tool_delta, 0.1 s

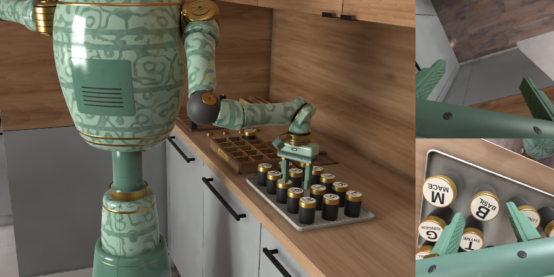R 266 576 1417, 0 100 -1, -78 1 62, 62. L -530 311 2082, 0 100 0, -98 0 20, 110. Base. Camera 674, 0 30 95, 100 -1 0

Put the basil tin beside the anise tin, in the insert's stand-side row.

R500500501500500499500 L500500500 B500500500
